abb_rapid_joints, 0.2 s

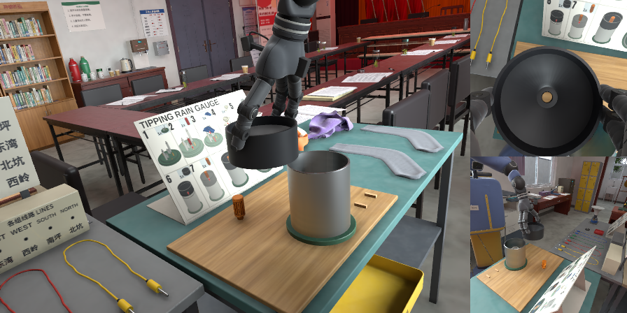R joints 138 1 -112 107 -48 18 -103, 660 270 274, 31 23 -92, 58 -82 0, 133, tips 0 -80 177, 15 75 178, -15 75 178. Torso joints 543. Camera 62 497 456, 90 -25 -35, -30 -94 -12
MoveAbsJ [138.0,0.8,-112.2,106.8,-47.7,17.5,-102.8], vmax, fine, tool0;
g_MoveTo 132.6;
Set_thumb [0.0,-80.4,177.1];
Set_index [15.2,74.6,178.3];
Set_middle [-15.2,74.7,178.5];
Set_torso [543.3];

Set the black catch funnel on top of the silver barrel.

MoveAbsJ [139.1,5.3,-113.4,111.3,-48.4,17.1,-101.7], vmax, fine, tool0;
g_MoveTo 118.0;
Set_thumb [0.0,-53.3,180.4];
Set_index [15.2,49.2,180.3];
Set_middle [-15.2,52.2,180.4];
